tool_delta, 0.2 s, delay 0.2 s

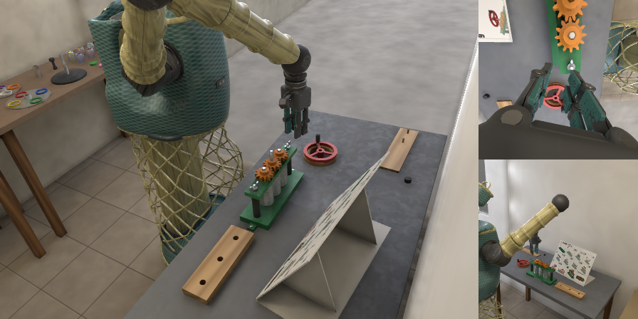R 119 649 1029, 0 100 0, -61 0 79, 30. Base. Camera 862, -6 59 81, 100 10 0

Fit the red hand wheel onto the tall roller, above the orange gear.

R443498521501500531500 B500500500
